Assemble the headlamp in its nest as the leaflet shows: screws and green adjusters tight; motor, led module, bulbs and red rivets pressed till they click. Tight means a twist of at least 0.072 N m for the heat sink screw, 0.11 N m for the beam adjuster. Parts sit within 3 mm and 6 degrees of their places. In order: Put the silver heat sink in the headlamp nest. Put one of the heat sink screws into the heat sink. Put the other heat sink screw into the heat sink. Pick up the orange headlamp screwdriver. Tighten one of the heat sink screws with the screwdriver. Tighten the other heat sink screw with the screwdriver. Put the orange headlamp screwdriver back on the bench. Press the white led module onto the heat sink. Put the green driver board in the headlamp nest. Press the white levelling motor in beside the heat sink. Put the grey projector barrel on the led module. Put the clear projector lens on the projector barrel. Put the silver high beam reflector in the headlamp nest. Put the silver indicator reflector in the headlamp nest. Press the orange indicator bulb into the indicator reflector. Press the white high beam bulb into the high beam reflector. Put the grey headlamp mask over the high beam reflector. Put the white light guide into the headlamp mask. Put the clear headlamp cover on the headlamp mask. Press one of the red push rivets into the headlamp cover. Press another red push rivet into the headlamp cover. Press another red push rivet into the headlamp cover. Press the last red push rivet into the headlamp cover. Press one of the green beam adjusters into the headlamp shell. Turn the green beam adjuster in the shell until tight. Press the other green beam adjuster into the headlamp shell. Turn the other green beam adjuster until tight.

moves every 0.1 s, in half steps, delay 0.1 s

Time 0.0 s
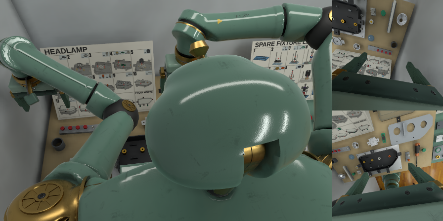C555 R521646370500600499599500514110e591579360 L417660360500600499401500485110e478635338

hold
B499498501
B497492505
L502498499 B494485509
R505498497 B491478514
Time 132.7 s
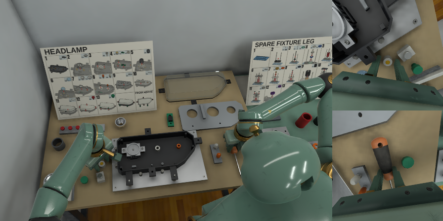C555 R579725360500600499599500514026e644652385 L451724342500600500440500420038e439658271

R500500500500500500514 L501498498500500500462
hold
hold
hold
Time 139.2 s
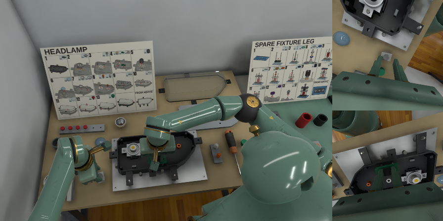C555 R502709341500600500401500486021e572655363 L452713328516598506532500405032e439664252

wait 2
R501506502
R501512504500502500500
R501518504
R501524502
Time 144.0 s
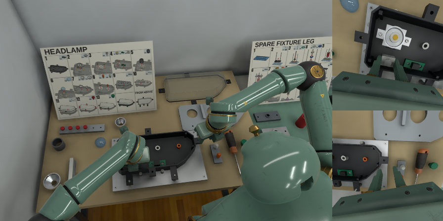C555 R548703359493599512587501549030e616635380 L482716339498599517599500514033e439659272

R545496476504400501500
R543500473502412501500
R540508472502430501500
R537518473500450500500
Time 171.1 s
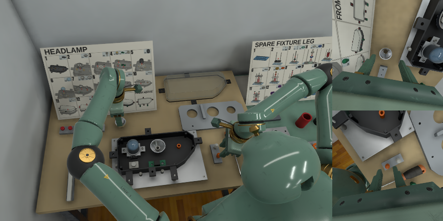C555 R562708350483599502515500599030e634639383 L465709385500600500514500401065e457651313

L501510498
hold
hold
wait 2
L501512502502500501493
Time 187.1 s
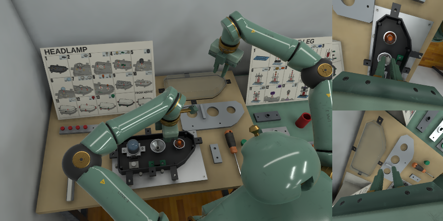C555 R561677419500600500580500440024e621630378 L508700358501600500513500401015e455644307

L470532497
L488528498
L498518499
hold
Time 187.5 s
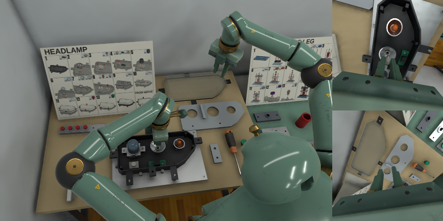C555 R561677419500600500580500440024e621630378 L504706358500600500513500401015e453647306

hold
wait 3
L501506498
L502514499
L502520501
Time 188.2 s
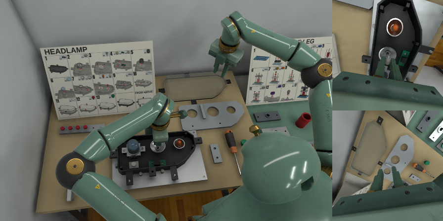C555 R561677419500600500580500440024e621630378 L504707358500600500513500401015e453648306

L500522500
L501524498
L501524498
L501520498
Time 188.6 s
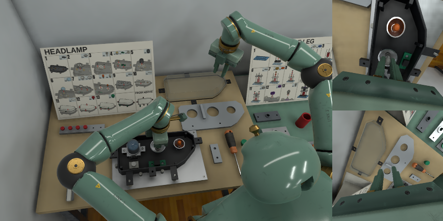C555 R561677419500600500580500440024e621630378 L504712358500600500514500401015e453651307

L501514498
hold
hold
L500502500
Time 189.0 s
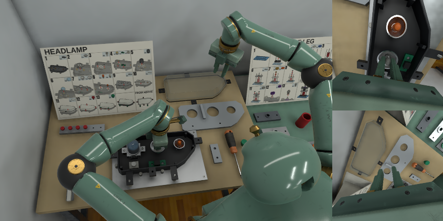C555 R561677419500600500580500440024e621630378 L504714358500600501513501401015e452652307

L501500498
L501498498
hold
hold
L502498501500500500515
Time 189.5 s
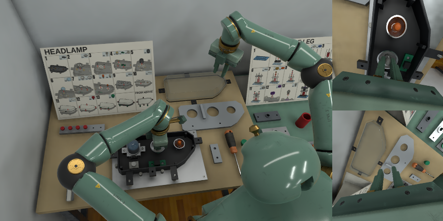C555 R561677419500600500580500440024e621630378 L504714358500600500513500401015e452652307

L502498501500500500510
hold
hold
L501490498
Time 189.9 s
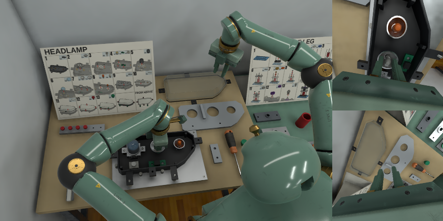C555 R561677419500600500580500440024e621630378 L504714358500600501513500401025e452652307

L499474498
L490458493
L475446484
L462444474498500499500
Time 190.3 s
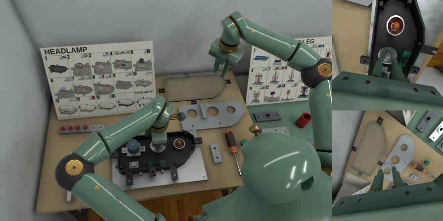C555 R562677419500600500580500440024e621630378 L502708357500600501514501401025e452649305

L451446469
L451456469
L454468472
L465484477
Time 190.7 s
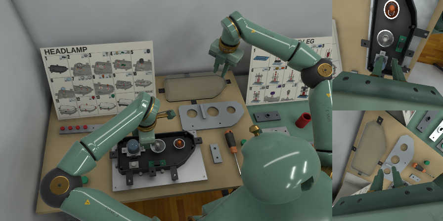C555 R561677419500600500580500440024e621630378 L492697351500600500513500401025e448644295

L477498485
L488506492
hold
hold
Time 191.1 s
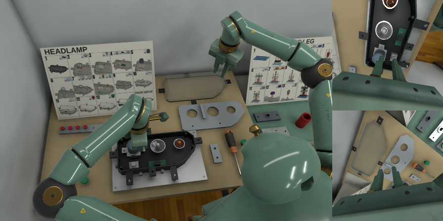C555 R561677419500600500580500440024e621630378 L488697348500600500513500401025e446645289

hold
B501504500
B505516499
B508528498
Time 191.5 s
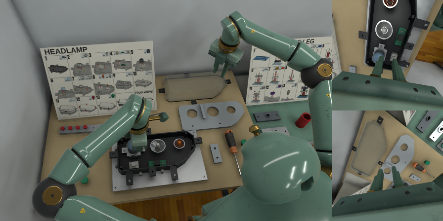C555 R561677419500600500580500440024e620630378 L487697348500600500513500401025e445645289

B509533499
B508527499
B504514499
hold
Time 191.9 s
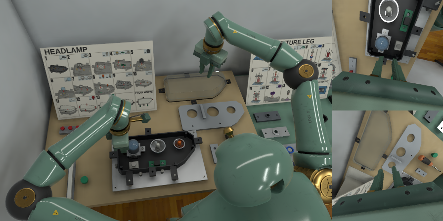C555 R547677418500600500580500439024e608630377 L473697347500600500513500401025e433645288

hold
hold
hold
hold
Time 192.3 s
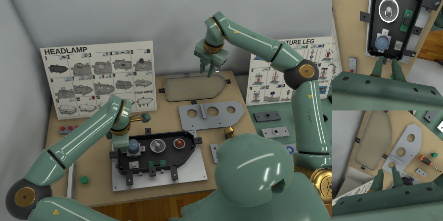C555 R548677418500600500579500439024e607630376 L474697347500600500513500401025e432645288

hold
hold
hold
R501512496500512500506 L485502495500494500504
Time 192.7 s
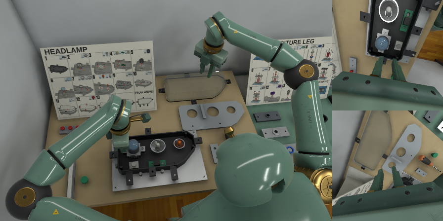C555 R548677418500600500580500439024e607630376 L474697347500600500513500401025e432645288

R504524493500528500500 L469504491500486500500
R503530490500546500500 L453506488500468500500
R503530490500564500500 L439506486500450500500
R503536490500582500500 L426510482500430500500
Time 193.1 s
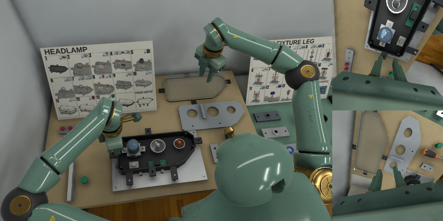C555 R548683416500600500555500417030e610633378 L464698345500600500535500406029e429647282

R503540490499594502500 L416512479500416500500
R503542488499602502500 L409514477501408502500
R505544489500604500500 L407514476501404502500
R505544489500606500500 L408516479499406502500
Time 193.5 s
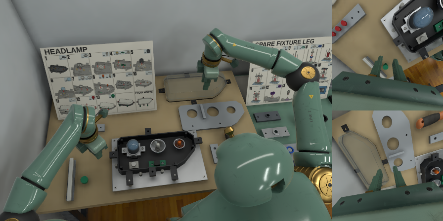C555 R549692414500600500494500400030e613637380 L447701341500600500581500441029e426652274

R505544489499606502500 L414518481499412502500
R503542488499602502500 L426520482499424502500
R503542488499600502500 L436522483499436502500
R503538490500588500500 L453528488501460502500
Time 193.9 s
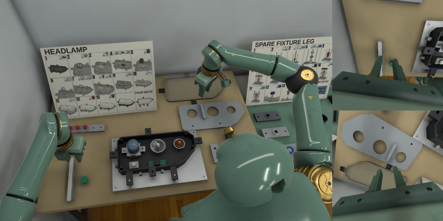C555 R550701412500600500425500434030e616643383 L429705338501600500600499501029e425657266

R504532493500576500500 L471532493501480502500
R504532493500560500500 L485526495
R502534492500542500500 L496518499
R501530496500522500500 L502510501500500500500
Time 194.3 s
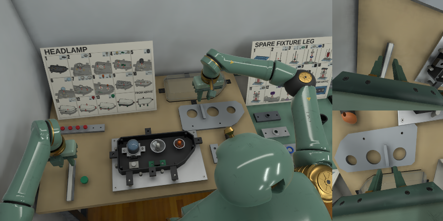C555 R550709410500600500402500480030e617649384 L423712336500600500599500515029e424660264

R501522498
R501512498
R501502498500500500500
hold
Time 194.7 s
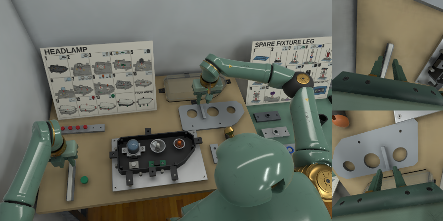C555 R550714410501600500401501486030e618652385 L424713336500600500599500515029e424660264

hold
hold
R502512499499500502500
R502526499
R502534501
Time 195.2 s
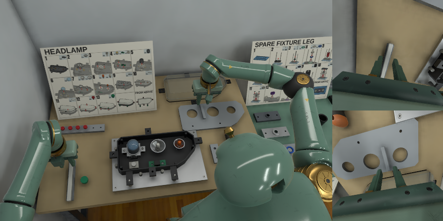C555 R551715410500600500401500486030e618652385 L424713336500600500599500515029e424660264

R500536500
R500530500
R501520498
hold
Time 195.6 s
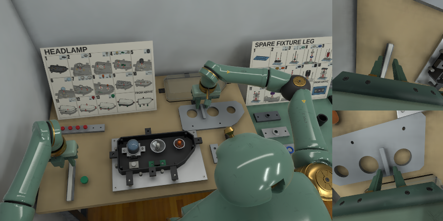C555 R550723410500600500401500486030e618657386 L424713336500600500599500515029e424660264

R502502501
hold
hold
R501498498500500500470
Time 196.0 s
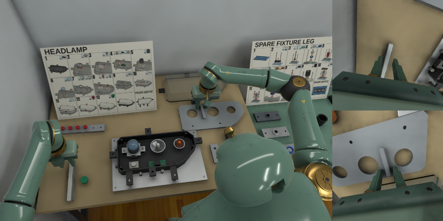C555 R551723410500600500401500486030e618657386 L424713336500600500599500515029e424660264

hold
hold
hold
R501496498
R501482498
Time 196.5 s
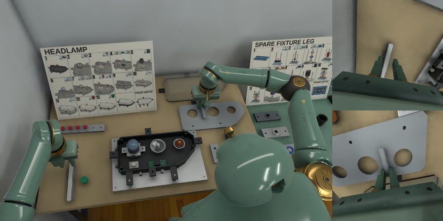C555 R551723410500600500401500486011e618657386 L424713337500600500599500515029e424660264

R499462498
R495442494
R488432486
R460436465
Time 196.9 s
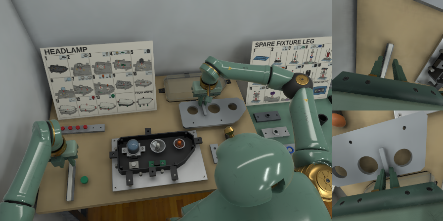C555 R550714410500600500401500486011e618653385 L424713336500600500599500515029e424660264

R433446445
R417458434
R409466427
R410472425
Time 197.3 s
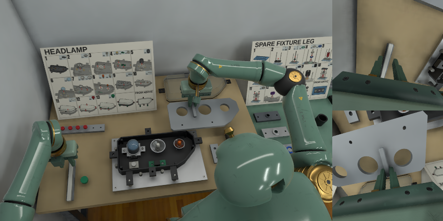C555 R532703396500600500401500486011e603646383 L424713336500600500599500515029e424660264

R410472423
R408472423
R408472425
R413476428
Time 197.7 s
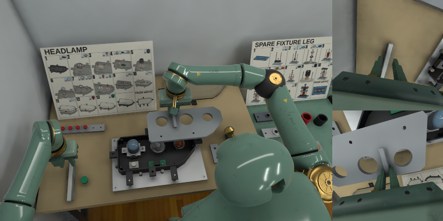C555 R514698382500600500401500486011e589643378 L424713336500600500599500515029e424660264

R417478429
R425484438
R436494448
R451508460
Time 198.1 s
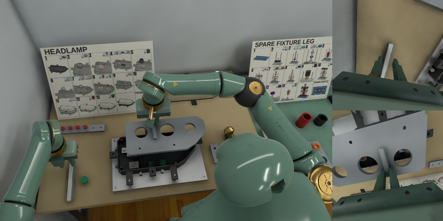C555 R495694366500600500401500486011e567642365 L424713336500600500599500515029e424660264

R466520473
R483522487
R495518496
R502510501498500499500
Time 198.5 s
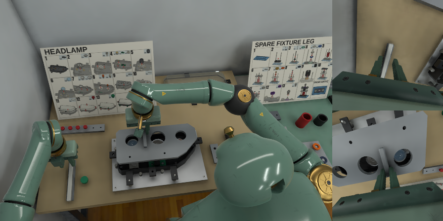C555 R490698363500600500401500486011e563645362 L424713336500600500599500515029e424660264

hold
hold
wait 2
R502500499
R502504499
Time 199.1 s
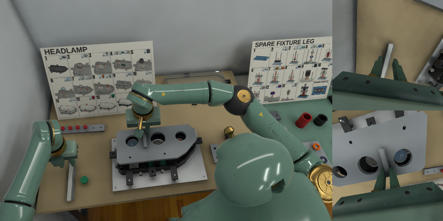C555 R490699363500600500401500486011e563646363 L424713336500600500599500515029e424660264

R502508499
R502510499
R502510499
R502508499
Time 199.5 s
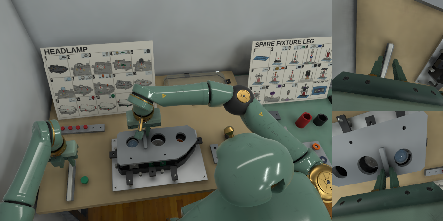C555 R490701363500600500401500486011e563647363 L424713336500600500599500515029e424660264

R501508498
R501510498
R501510498
R502508501
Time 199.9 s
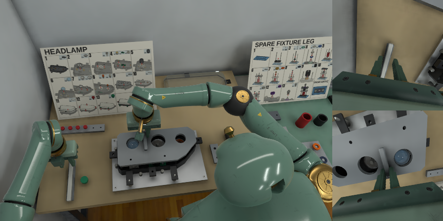C555 R490704363500600500401500486011e563648364 L424713336500600500599500515029e424660264

R502508501
R501510498
R501510498
R501508498
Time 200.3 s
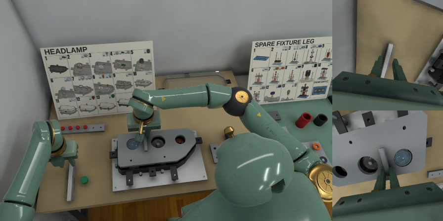C555 R490706363500600500401500486011e563649364 L424713336500600500599500515029e424660264

R502508499
R502510499
R500508500
R500504500
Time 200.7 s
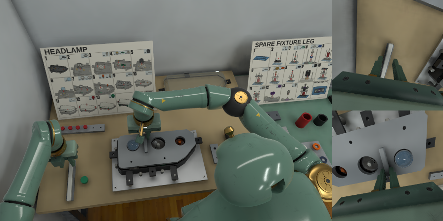C555 R490709363500600500401500486011e563651365 L424713336500600500599500515029e424660264

hold
hold
hold
hold
L500510500
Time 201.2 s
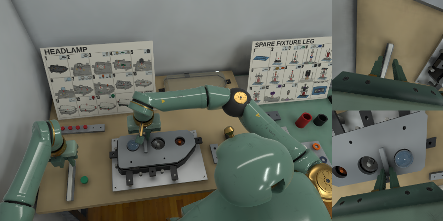C555 R490709363500600500401500486011e563651365 L424713336500600500599500515029e424660264

R501498498 L501524502
R501504498 L501532502
R501508498 L501534502500502500500
R502508499 L502528501
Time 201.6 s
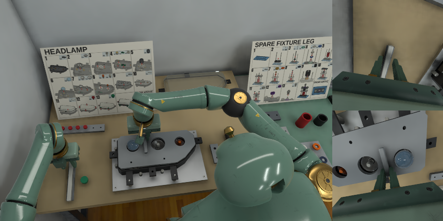C555 R490710363500600500401500486011e563652365 L424718337500600500599500515029e424662264

R502506499 L502520501e500500500
L501508498
hold
hold
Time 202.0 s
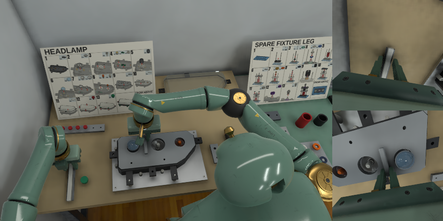C555 R490712363500600500401500486011e563652365 L424722337500600500599500514029e424662265

hold
R501500498500498500514 L500498500502500501472
R501500498500498500509
R501498498500500500500
hold
